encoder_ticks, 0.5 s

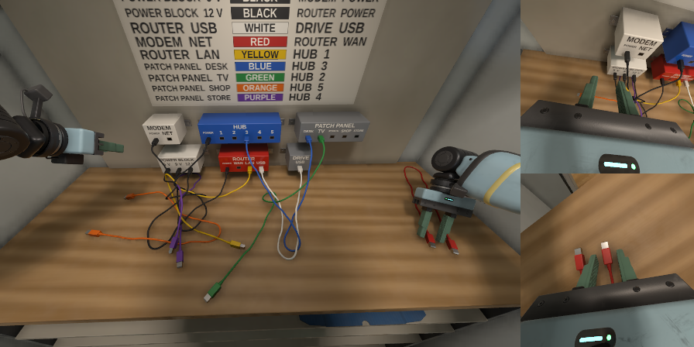R joints 106 51 -97 51 108 -110 -158, 471 -473 16, -56 22 -80, 37 93 0, 34. L joints 137 74 -106 113 67 -52 43, 590 382 223, 77 -8 -64, -9 -100 1, 34. Torso joints 429. Base. Head 0 40. Camera 187 1 478, 76 0 -64, 0 -100 0
3249,2624,948,2629,3277,793,255,34,3607,2888,847,3329,2808,1452,2539,34,429,0,0,2048,2048,2505

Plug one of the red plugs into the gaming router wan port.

3247,2623,950,2626,3280,792,252,0,3607,2887,848,3328,2809,1453,2538,34,428,0,0,2048,2048,2504
